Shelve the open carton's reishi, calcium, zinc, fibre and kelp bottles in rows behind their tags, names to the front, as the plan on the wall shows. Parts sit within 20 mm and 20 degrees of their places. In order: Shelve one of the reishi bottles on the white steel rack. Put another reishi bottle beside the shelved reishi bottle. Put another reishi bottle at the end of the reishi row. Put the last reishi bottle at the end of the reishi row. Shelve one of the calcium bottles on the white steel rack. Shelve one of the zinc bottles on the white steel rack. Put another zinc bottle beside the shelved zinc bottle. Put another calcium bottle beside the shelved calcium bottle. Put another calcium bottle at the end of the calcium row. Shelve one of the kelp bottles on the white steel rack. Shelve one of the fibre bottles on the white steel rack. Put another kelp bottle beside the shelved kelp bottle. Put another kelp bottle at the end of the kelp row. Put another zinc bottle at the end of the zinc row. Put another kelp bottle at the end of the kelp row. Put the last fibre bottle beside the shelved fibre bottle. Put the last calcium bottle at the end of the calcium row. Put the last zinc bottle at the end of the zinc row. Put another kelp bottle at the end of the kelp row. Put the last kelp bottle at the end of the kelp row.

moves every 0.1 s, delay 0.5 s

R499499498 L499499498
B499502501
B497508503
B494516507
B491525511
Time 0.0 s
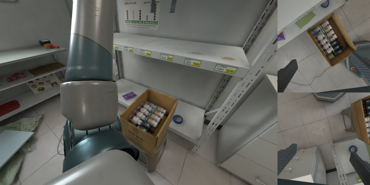C538 R618506307500600500449500586128e582476238 L530499407500600500551500414128e478472353 E559538

B489533515
B486540517
R499500499 B483547520
B481552523
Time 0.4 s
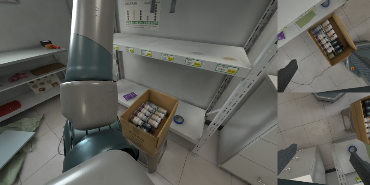C537 R618506307500600500449500586128e582476239 L530499407500600500551500414128e478473353 E559538

B479557525
B477561527
B476565528
B475567530
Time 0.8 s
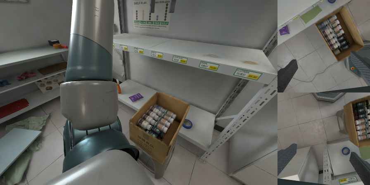C538 R618506307500600500449500586128e584476237 L529499407500600500551500414128e480473352 E559538

B475568530
B475567530
B475566530
L501498497 B476565529
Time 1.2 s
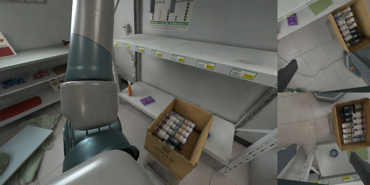C538 R618507307500600500449500586128e585476235 L529499407500600500551500414128e481473351 E559538

B477562527
B479558525
B481552523
B483547521
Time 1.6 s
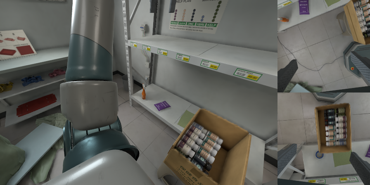C538 R618506307500600500449500586128e585476235 L530499407500600500551500414128e482472351 E559538

B485540518
B488533515
B491525511
B494518508
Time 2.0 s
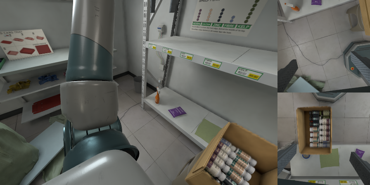C538 R618506307500600500449500586128e585476235 L530499407500600500551500414128e482472351 E559538

B497509504
B501504502
B505507503
B509515507
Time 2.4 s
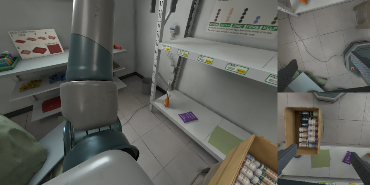C538 R619506306500600500449500586128e585476236 L530499407500600500551500414128e480472352 E559538

B514523511
B518530514
B522538517
B525544520
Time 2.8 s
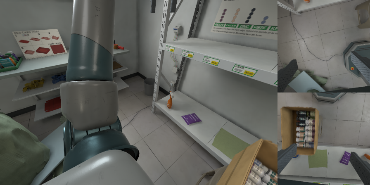C538 R619506306500600500449500586128e583476238 L530499407500600500551500414128e479472353 E559538

B529548523
B531553525
B533557527
B535560529
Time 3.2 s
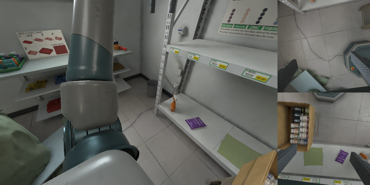C538 R618507307500600500449500586128e583476236 L530499408500600500551500414128e479473352 E559538

B536562530
B536563530
B536562529
B535561529
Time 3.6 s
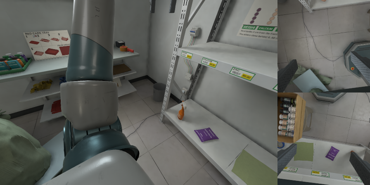C537 R618507307500600500449500586128e582476235 L530499408500600500551500414128e479473351 E559538

B534559528
B532556526
B530551524
B527546522
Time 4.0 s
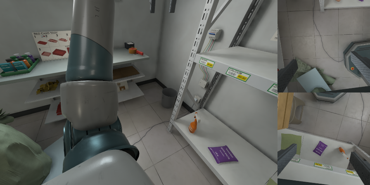C538 R618507307500600500449500586128e582476234 L530500407500600500551500414128e479473349 E559538

B524541520
B521535517
B517527513
B512519509
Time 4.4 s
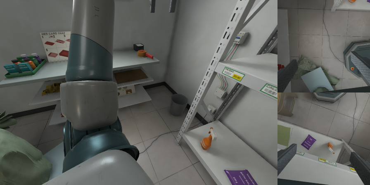C538 R618507307500600500449500586128e582475234 L530499407500600500551500414128e479472350 E559538

B507512506
hold
hold
hold
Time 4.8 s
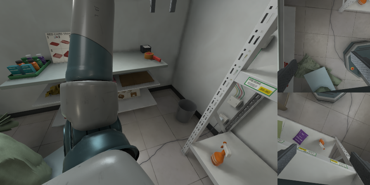C538 R618506306500600500449500586128e583475235 L530499407500600500551500414128e478472351 E559538

hold
hold
hold
hold
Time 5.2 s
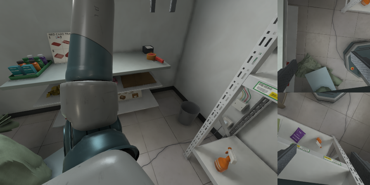C538 R618506306500600500449500586128e583475237 L530499407500600500551500414128e478472352 E559538

hold
hold
hold
hold
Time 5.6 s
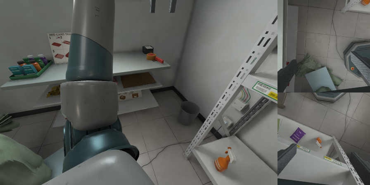C538 R618507307500600500449500586128e582476238 L530499407500600500551500414128e478472353 E559538

R499499498
R499494498e501498504 L499494498e503496501
R499487497e501491504 L499486498e503489501
R499478498e501484505 L499476498e505481501
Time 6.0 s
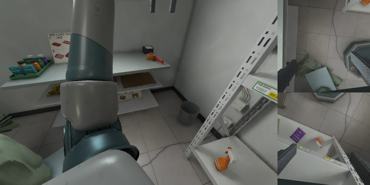C538 R618506307500600500449500586128e583476238 L530499407500600500551500414128e478472353 E559538

R499469497e502482509 L500468498e508476501
R499466498e502481511 L500465498e510472500
R500468498e502478508 L500467498e507472501
R500470498e501476506 L499469498e504472501
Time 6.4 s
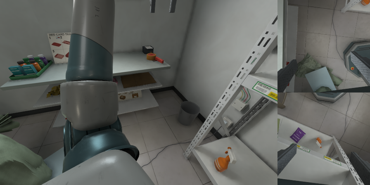C538 R618506307500600500449500586128e582476238 L530499407500600500551500414128e478473353 E559538

R500470497e501475505 L499470498e503472501
R499471497e501474504 L499471498e503473502
R499472498e502474502 L499472498e502473502
R499477498e502470497 L500476498e498474503
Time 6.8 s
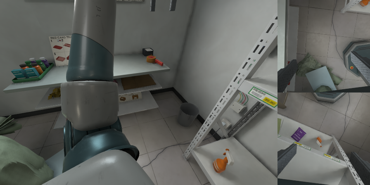C538 R618505307500600500449500586128e582478240 L530498407500600500551500414128e479473353 E559538

Re502478497 L500484498e498481503
hold
hold
R499498498
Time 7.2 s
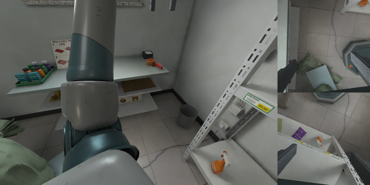C538 R618505307500600500449500586128e582478240 L530498407500600500551500414128e479473353 E559538

hold
hold
hold
E496500
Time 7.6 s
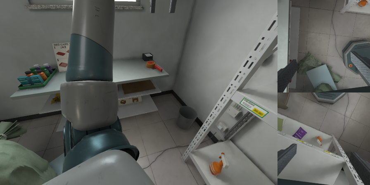C538 R618507307500600500449500586128e583476238 L530499407500600500551500414128e478473353 E559538

E482498
E457495
E427492
E397489
E371487
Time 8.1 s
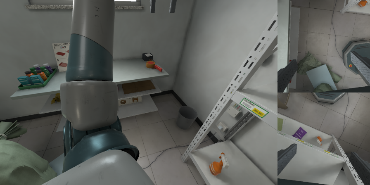C538 R618506307500600500449500586128e583476238 L530499407500600500551500414128e478472353 E559538

E350485
E337483
E331482
E333483
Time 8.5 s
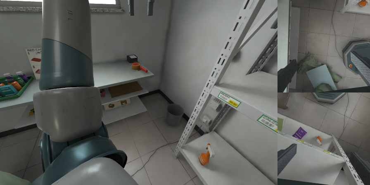C536 R602507327500600500433500575128e580476253 L496500409500600500567500425128e455473346 E548537

E343484
E359486
E383488
E411491
